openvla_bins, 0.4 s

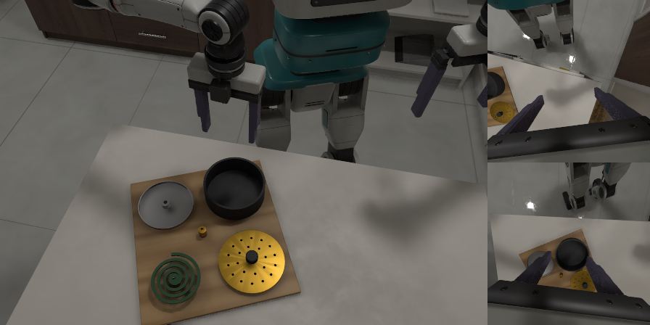R -29 -67 811, 0 58 81, 95 24 -18, 88. L 398 -112 762, 0 59 81, 98 -15 11, 128. Base. Camera 813, 0 -59 -81

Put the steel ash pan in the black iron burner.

74 174 148 128 160 175 80 128 128 128 128 128 128 255 128 128 128
